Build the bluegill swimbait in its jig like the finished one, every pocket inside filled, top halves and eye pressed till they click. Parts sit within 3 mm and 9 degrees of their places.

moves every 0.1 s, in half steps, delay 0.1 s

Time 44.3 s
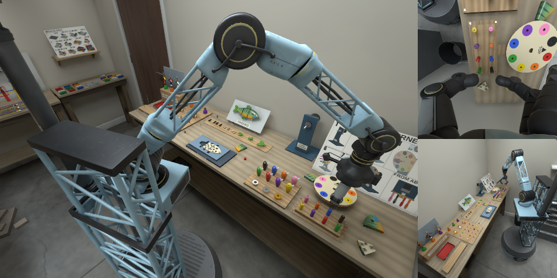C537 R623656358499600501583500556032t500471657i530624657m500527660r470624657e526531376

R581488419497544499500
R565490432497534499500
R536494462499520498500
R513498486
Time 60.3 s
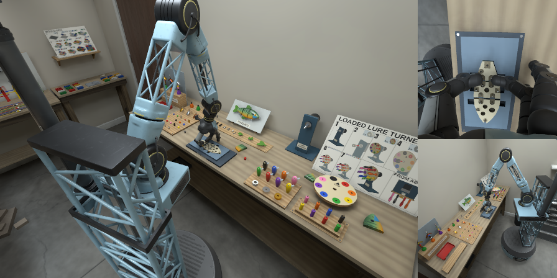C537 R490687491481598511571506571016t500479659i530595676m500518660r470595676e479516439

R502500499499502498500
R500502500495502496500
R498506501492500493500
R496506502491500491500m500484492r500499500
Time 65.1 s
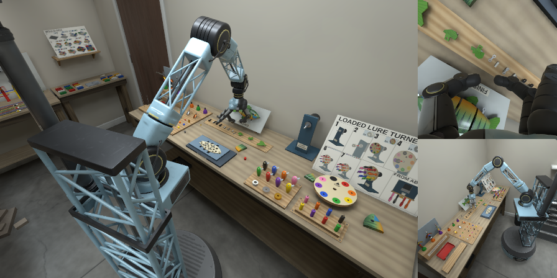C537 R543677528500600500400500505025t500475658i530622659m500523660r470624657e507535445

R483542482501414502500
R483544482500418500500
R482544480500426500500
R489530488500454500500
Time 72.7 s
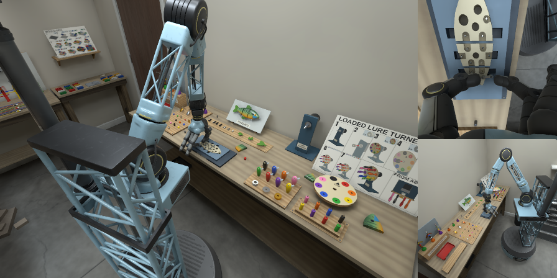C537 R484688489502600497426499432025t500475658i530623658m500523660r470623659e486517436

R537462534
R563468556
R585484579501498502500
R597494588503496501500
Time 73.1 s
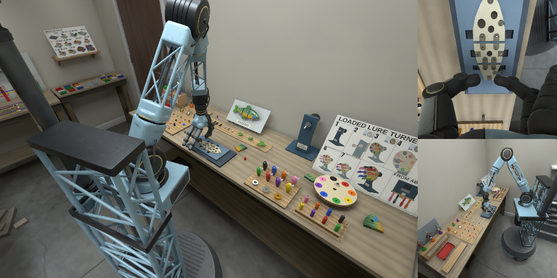C537 R493682498502600497426499432026t500474658i530625657m500523660r470625657e492519434

R598500590503496501500
R599504592503496501500
R599510592503496501500
R598514590504498500500
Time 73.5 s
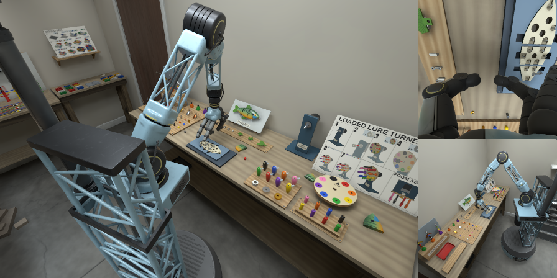C537 R513682516500600498429498430026t500474658i530625657m500523660r470625657e505530439

R587514582504498500500
R575514570
R552512549504498498500
R524506523
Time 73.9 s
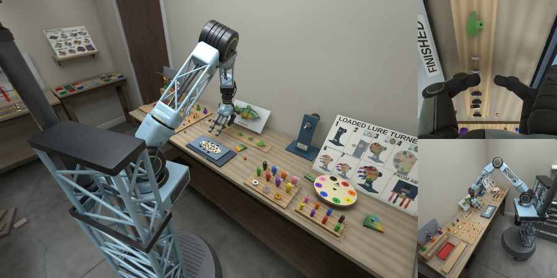C537 R530685532499600499430499429026t500474658i530625657m500523660r470625657e514542445

hold
hold
R500500500
R500502500
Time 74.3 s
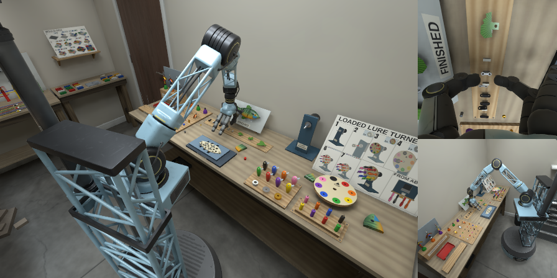C537 R531685533500600500430500429026t500474658i530625657m500523660r470625657e514542445

R496518505
R492536507
R493538508
R497524504
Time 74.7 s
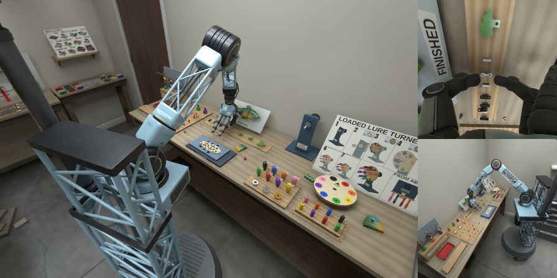C537 R530690535500600500430500429026t500474658i530625657m500523660r470625657e515545448

R500508500
hold
hold
hold
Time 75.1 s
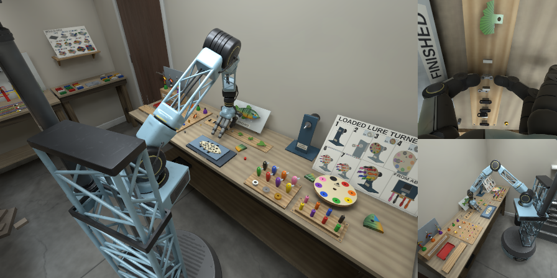C537 R530692535500600500430500429026t500474658i530625657m500523660r470625657e515546449

Rt500502500m500498500
Rt500505500m500495500
Rt500505500m500495500
Rt500504500m500495500
Rt500499499m500498499
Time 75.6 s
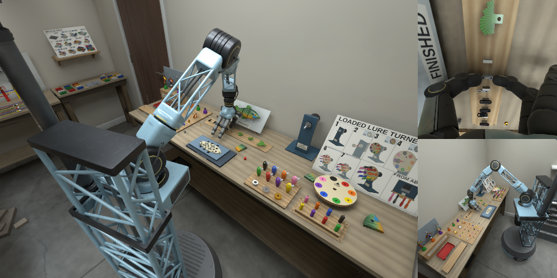C537 R530691535500600500430500429019t500477658i530625657m500520661r470625657e515546449

Rt500500499i500497502m500497498r500496504
Ri500495504r500493506
Rt500502499i500495504m500497499r500493506
Ri500492506
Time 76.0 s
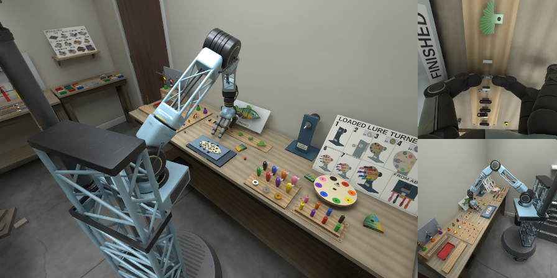C537 R530692535500600500430500429019t500477658i530621660m500519660r470620661e515546449

Ri500492506r500495503
Ri500493505r500496503
Rr500495503
R497494490
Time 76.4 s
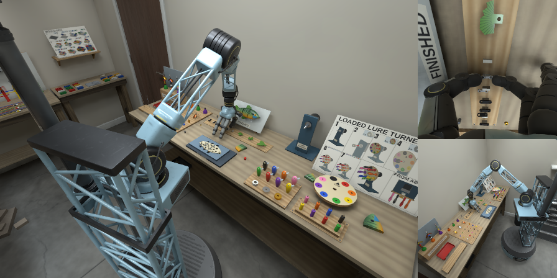C537 R530691535500600500430500429019t500477658i530612666m500519660r470614665e515546449

R494484473
R489478451i500499501r500499501
R485478428
R485488431
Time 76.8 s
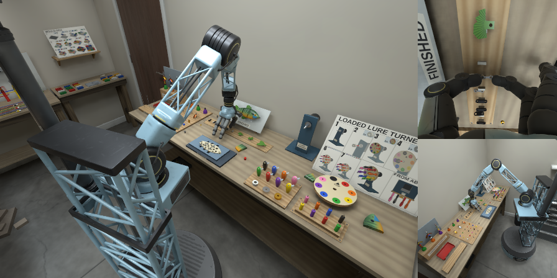C537 R529689528500600500430500429019t500477658i530611667m500519660r470611667e513539443

R493494458e491476480
Re495494498
hold
hold
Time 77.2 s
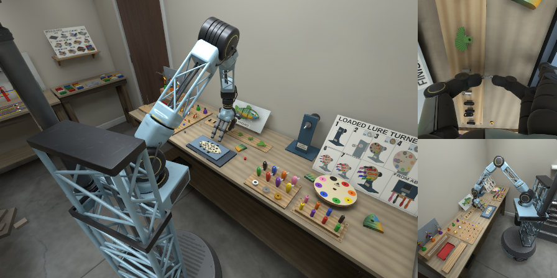C537 R527688521500600500430500429019t500477658i530611668m500519660r470611668e512536440

R487484477
R476472452
R461466421
R454474404498502501500
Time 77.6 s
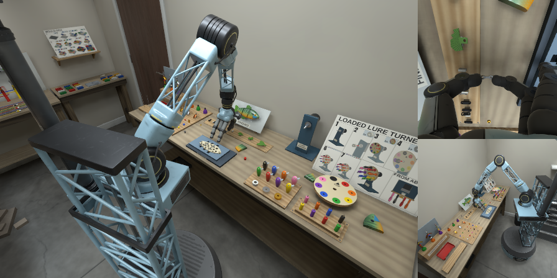C537 R524684515500600500430501429019t500477658i530611668m500519660r470611668e508530434

R446484395
R446490390497504499500
R444494387
R445500389496504502500
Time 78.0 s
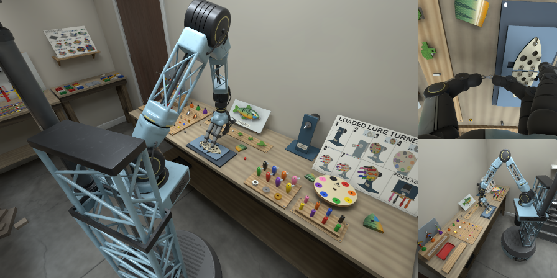C537 R514681493501600500429501430019t500477658i530611668m500519660r470611668e499518424

R449506396
R455512411498502501500
R465518433
R475524454
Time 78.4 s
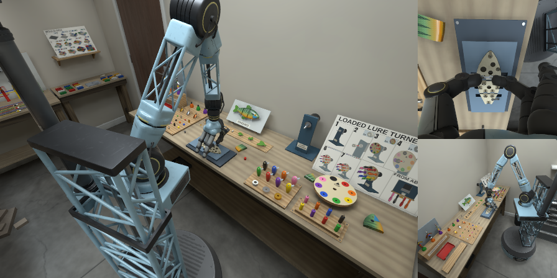C537 R504683473501600499427500431019t500477658i530611668m500519660r470611668e492512418

R489518476
hold
R500500500
hold
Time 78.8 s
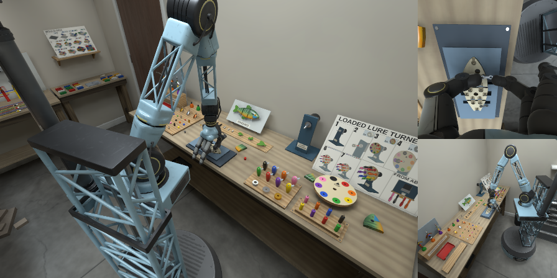C537 R502685469501600499427500431019t500477658i530611668m500519660r470611668e492513418

hold
hold
R498502501500502500500
R499506503500504500500i500501499m500498500r500501499
